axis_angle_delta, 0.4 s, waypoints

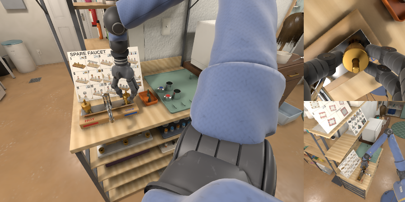R 548 -492 103, 1 0 -100, -96 -28 -1, 31, tips 0 -28 176, 15 26 178, -15 25 178. Base. Head -56 37. Camera 102 -79 519, 44 -66 -61, -83 -56 0

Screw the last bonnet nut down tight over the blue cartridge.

position: 0.1 -0.1 0.0; rotation: 0.00 0.00 -1.00 45.5; gripper: 1.6; thumb: 0.0 1.4 -0.4; index: 0.0 -1.1 -0.3; middle: 0.0 -0.9 -0.3
